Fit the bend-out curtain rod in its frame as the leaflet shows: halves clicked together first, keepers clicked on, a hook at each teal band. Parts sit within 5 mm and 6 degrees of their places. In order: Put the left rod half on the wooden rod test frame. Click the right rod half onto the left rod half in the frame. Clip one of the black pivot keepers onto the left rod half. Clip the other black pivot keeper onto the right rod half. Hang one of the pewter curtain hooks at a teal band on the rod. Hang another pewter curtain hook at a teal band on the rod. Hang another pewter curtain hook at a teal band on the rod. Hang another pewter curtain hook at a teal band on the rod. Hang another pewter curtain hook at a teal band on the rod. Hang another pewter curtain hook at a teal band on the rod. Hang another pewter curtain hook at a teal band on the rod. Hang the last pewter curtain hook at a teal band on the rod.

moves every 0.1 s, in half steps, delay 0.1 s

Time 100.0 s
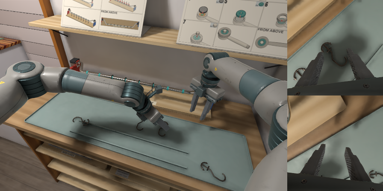C539 R571632377500600500555500416050e577557292 L532642369549583525552495415060e412575356

hold
hold
L498498498500500500500
hold
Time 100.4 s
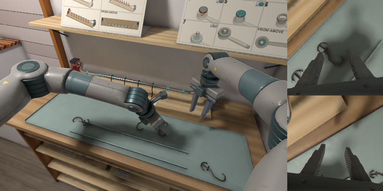C539 R570632377500600500555500416050e577557292 L532643367547584527550500413060e416574355

L500508498
L500526500500498500500
L500540500500496500500
L500538500
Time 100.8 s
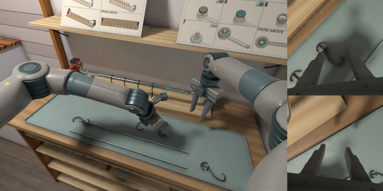C539 R570632377500600500555500416050e577557292 L533646368547584527550500414060e417575355

L498526500
hold
L498504498500500500460
L498502498500500500460
